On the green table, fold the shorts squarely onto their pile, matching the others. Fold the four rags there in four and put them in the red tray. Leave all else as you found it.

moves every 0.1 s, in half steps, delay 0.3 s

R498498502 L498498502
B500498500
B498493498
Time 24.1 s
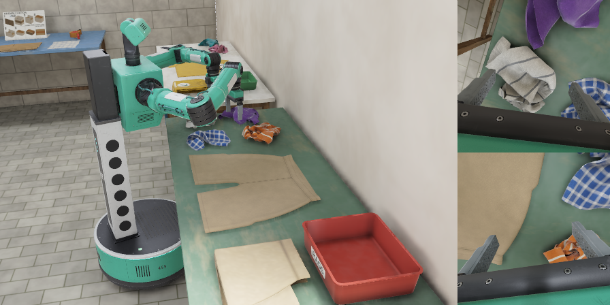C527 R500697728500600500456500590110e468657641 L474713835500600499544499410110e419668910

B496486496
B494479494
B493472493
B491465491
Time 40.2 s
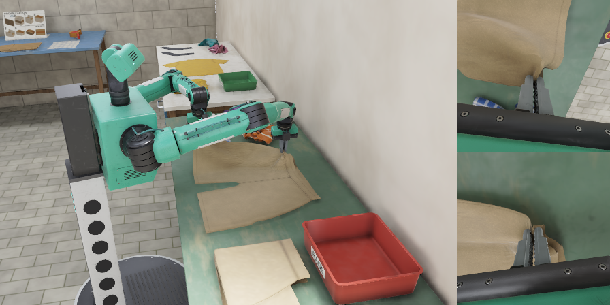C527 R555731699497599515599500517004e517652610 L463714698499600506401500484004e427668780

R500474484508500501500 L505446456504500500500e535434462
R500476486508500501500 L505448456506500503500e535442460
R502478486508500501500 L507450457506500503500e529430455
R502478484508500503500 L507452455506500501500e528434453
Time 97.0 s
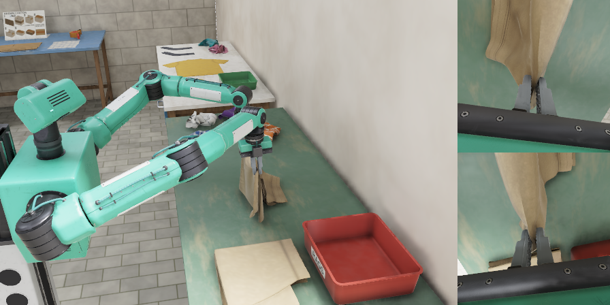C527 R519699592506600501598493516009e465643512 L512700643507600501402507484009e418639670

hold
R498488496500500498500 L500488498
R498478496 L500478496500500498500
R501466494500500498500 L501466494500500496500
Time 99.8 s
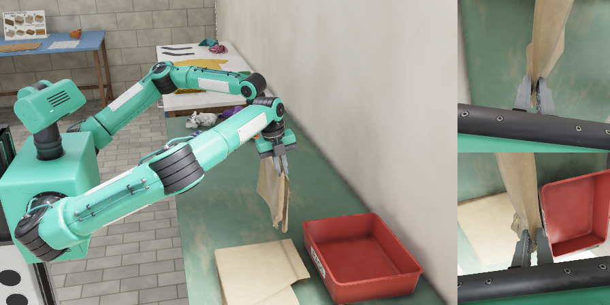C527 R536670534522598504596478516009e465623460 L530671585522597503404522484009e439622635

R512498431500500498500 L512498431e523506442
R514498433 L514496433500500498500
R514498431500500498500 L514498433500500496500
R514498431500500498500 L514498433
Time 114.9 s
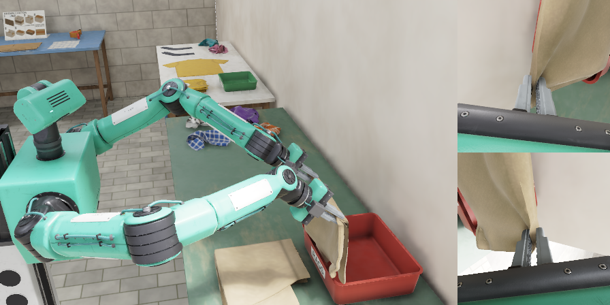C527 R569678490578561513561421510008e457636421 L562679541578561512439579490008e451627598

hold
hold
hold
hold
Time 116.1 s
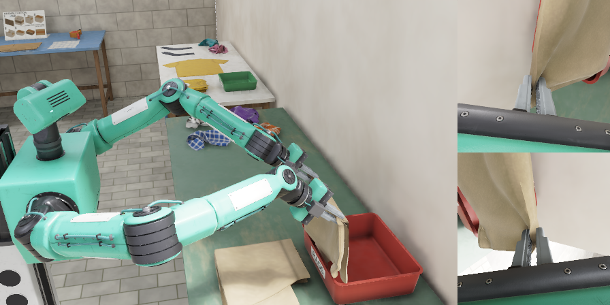C527 R569678490578561513561421510008e457636421 L562679541578561512439579490008e451627598

hold
hold
hold
hold
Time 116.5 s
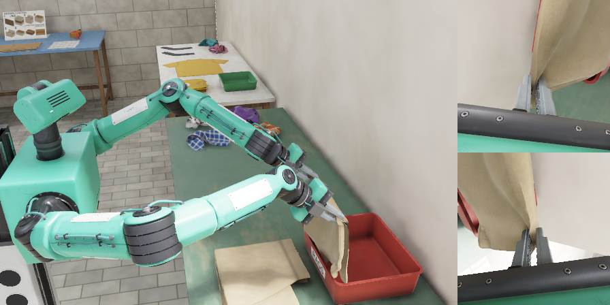C527 R569678490578561513561421510008e457636421 L562679541578561512439579490008e451627598

hold
hold
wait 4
R494500501 L492500501
R488506501 L486504500e501498494
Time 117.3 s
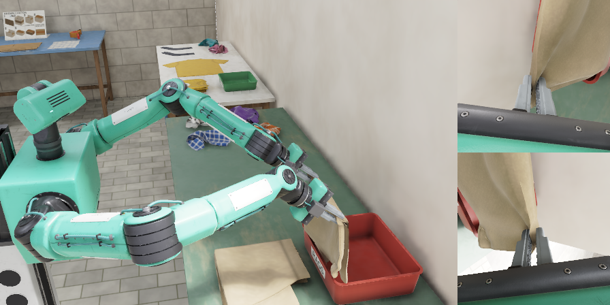C527 R569678490578561513561421510008e457636421 L562679541578561512439579490008e451627598

R480512498500500502500 L480510500500500500500
R472516497 L474516497500500502500
R468522494e493502487 L468524496
R464528496500500502500 L466526496
R464528496 L464528496
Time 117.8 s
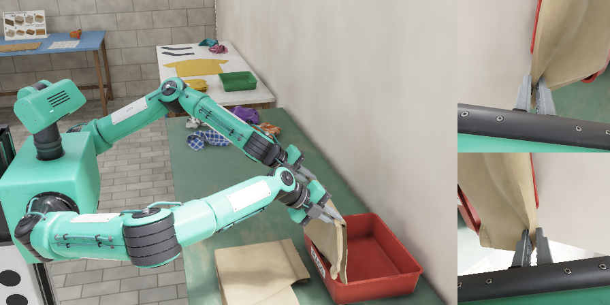C527 R566680490577562513561422510008e456636418 L559681541578562512439579490008e450625599

R466530496500500502500 L466532496500500502500
R468532496 L468534496
R470536497500500502500 L470536497
R470536497 L468536496500500502500e503506494
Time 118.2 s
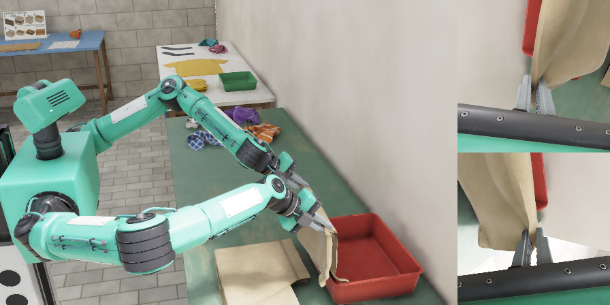C527 R560686489577563513562422510008e454638414 L552687540577562512438578490008e450624600

R468534496 L470534497
R466532496500500502500 L468530496
R466530496 L466530494500500502500
R464526496e493506489 L464528496
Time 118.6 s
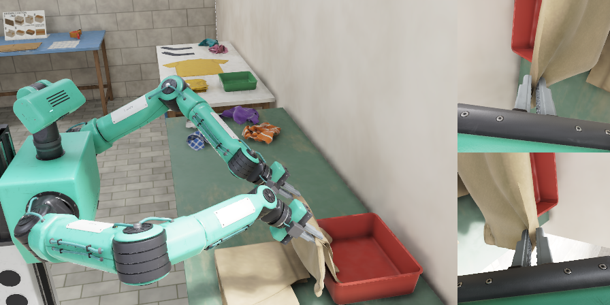C527 R554694488576564513563423510008e452641411 L547695539576564512437577490008e450624600

R462526496 L462526496
R458524495 L458522495
R458522495 L459522493e501500492
R459522493 L459522493e499498490
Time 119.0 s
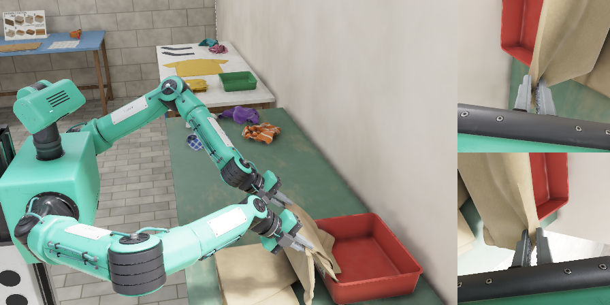C527 R547701486576564513564423510008e450643407 L540702537575564512436576490008e450625601

R458522495 L459524493
R458524495 L458524495
R458522495 L458522495
R459522493 L460522493
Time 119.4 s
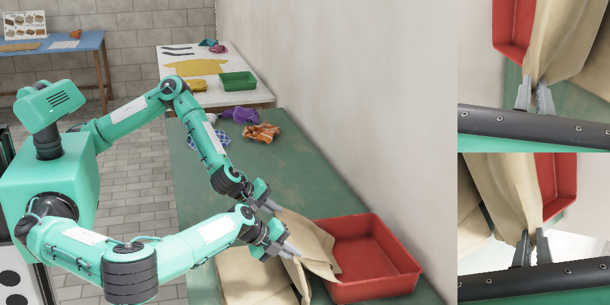C527 R539706485576564513563423510008e447646403 L532707536575564512436576490008e449624600

R459520493 L460522493
R462518494e489508487 L462520494
R468516496 L468516496
R476510497 L476512497
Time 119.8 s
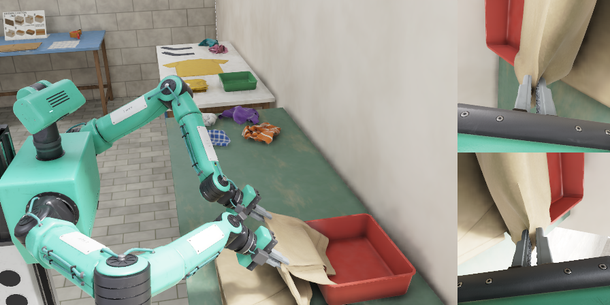C527 R530712483576564513563423510008e444650399 L523713534575565512436576490008e450625599

R482506498 L482506500
R490502501 L490500501e499500492
hold
hold
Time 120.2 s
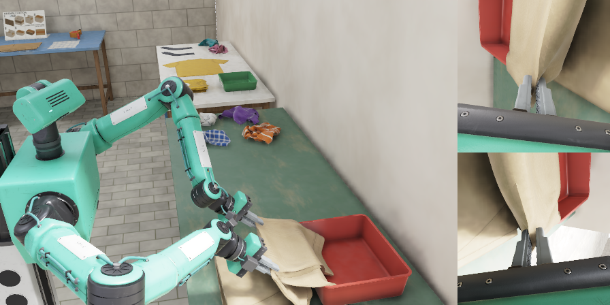C527 R525715482576564513563423510008e442651397 L518716533575565512436576490008e450625598

hold
R498496502
L496498502
hold
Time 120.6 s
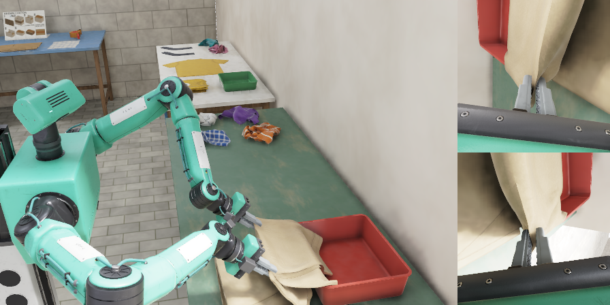C527 R525715482576564513563423510008e442652397 L517716533575565512436576490008e450624597

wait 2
R496492502 L496492502
R492486501 L492488501
R488480501 L488482499
R486478498 L484478498
R482480498 L480478500
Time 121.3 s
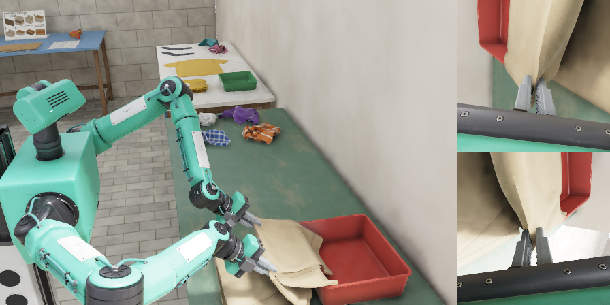C527 R524714482576564513563423510008e442651396 L517715533575565512436576490008e450624598

R476484497 L478482499
R474490499e489494491 L474490497
R472496497 L472498497
R470502495 L470502497
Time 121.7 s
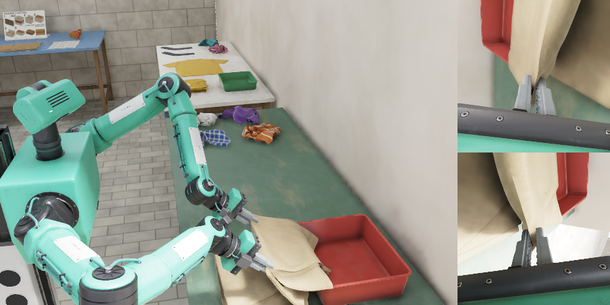C527 R521711481576564513563423510008e439651394 L514712532575565512436576490008e448621598

R468506496 L468506494
R468508496 L468508494
R472510497 L472510497e500500486
R474512497e491524489 L474512497
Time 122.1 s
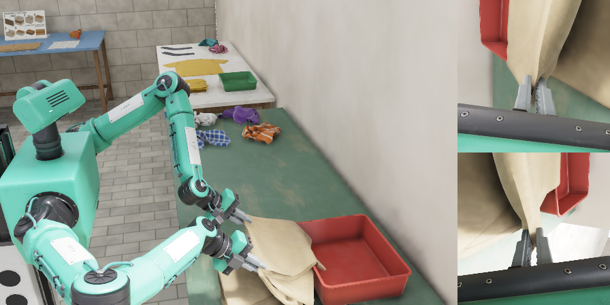C527 R515711480576564513563423510008e437651392 L508712531575565512436576490008e448620597

R474514497e493528491 L474514497
R476518497e495524493 L474518497
R478518497 L478520497
R480518498 L480520498
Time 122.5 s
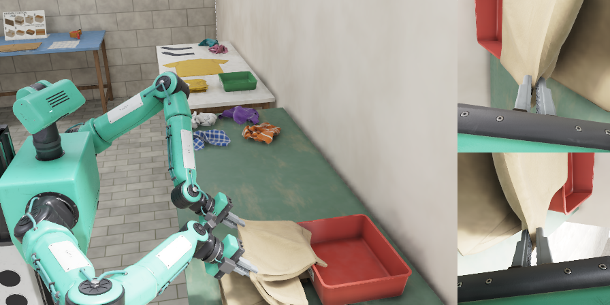C527 R510714479576564513563423510008e434655389 L503715530575565512436576490008e448620595

R482516498 L484518498
R486514498 L486514498
R492508499 L490508499
R496502502 L494502501
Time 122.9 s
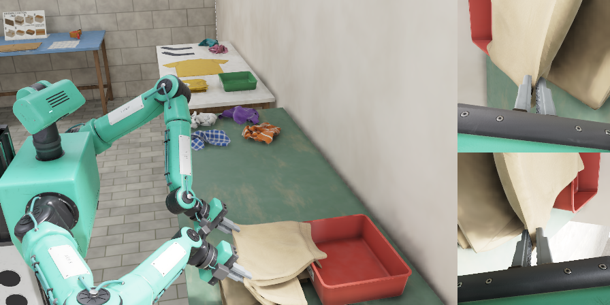C527 R506719478576564513563423510008e433658388 L499720529575565512436576490008e449623593

hold
hold
hold
hold
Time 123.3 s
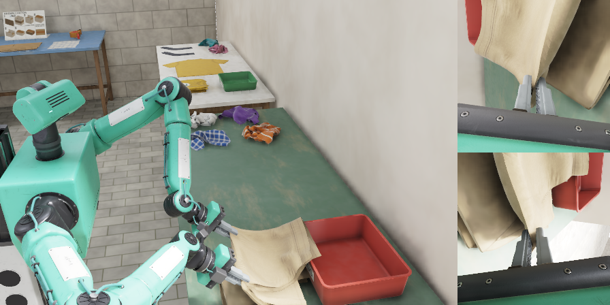C527 R506720478576564512563423510008e433659388 L498721529575565512436576490008e449623592

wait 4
R494500501 L496500502
R492504499 L494504501
R490510499 L490510499
R486514498 L486514498
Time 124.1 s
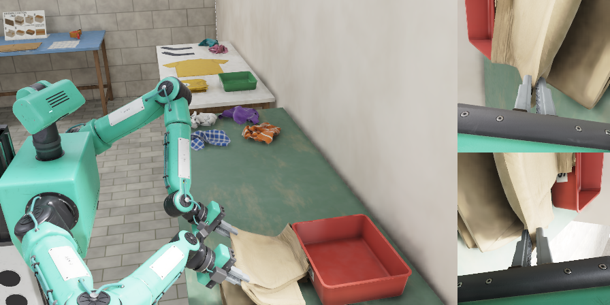C527 R506720478576564513563423510008e433659388 L498721529575565512436576490008e449623592

R484518500 L484518498
R482520500 L482522498
R482522498 L482524498
R484522498 L484524498e514530498
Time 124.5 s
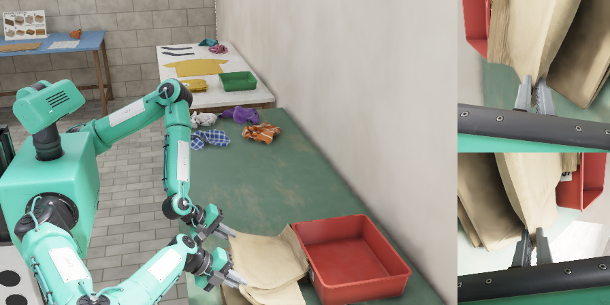C527 R503724478576564513563423510008e432661387 L496725528575565512436576490008e450625591

R484522498e496520496 L484522500500500498500e518536504
R484524500e496524496 L484524500e517538506
R484524500 L486524500
R486524500 L486524498
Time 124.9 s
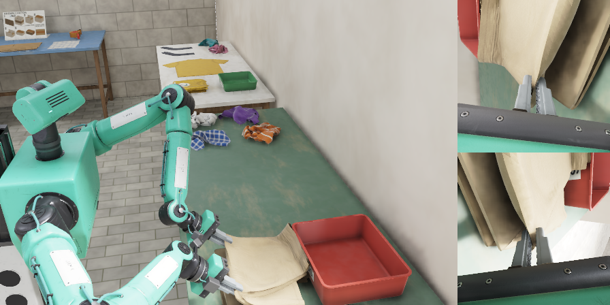C527 R501729477576564512563423510008e432664387 L493730528575564512436576490008e453631590

R486520498 L488522499e510526497
R488518499 L490518501e511532505
R492514501 L492514501e511532509
R494508501 L494508501e509526511
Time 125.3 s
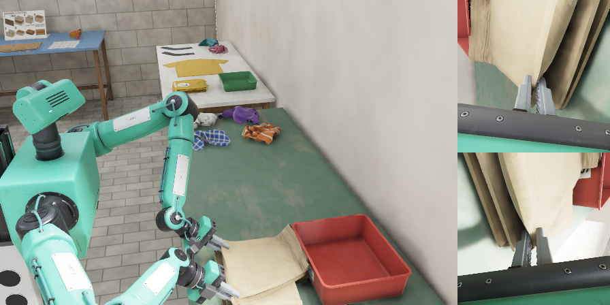C527 R498734477576564512563423510008e432668386 L491735527576564512437577490008e455636590

R496504502 Le507520509
hold
R498500502
hold
